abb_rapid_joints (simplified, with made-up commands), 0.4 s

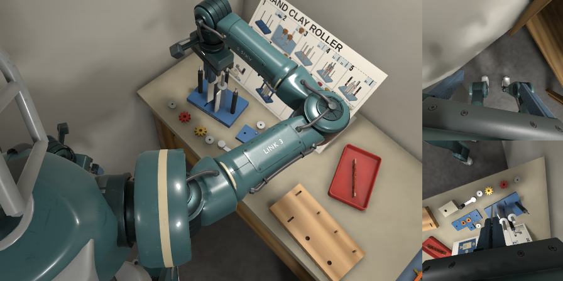R joints 82 64 -76 106 -91 98 -81, 437 -319 246, -1 0 -100, 84 54 -1, 3. L joints -1 9 -42 121 1 -106 31, 295 62 21, 17 -3 -99, -21 -98 -1, 110. Torso joints 416. Base. Camera -110 -255 981, 44 -6 -89, -8 -100 3
T_ROB_R: MoveAbsJ [82.4,64.3,-76.4,105.9,-91.0,97.8,-81.4], v10, fine, tool0;
T_ROB_R: g_MoveTo 2.9;
T_ROB_L: MoveAbsJ [-1.5,9.1,-41.5,121.1,0.6,-105.5,30.5], v10, fine, tool0;
T_ROB_L: g_MoveTo 110.0;
Set_torso [416.5];
Set_base [0.0,0.0,0.0];

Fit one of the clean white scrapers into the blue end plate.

T_ROB_R: MoveAbsJ [76.2,58.2,-79.6,98.0,-97.3,89.8,-98.6], v200, fine, tool0;
T_ROB_R: g_MoveTo 3.4;
T_ROB_L: MoveAbsJ [-1.5,9.2,-41.5,121.3,0.6,-105.6,30.5], v10, fine, tool0;
Set_base [0.0,-0.1,0.0];
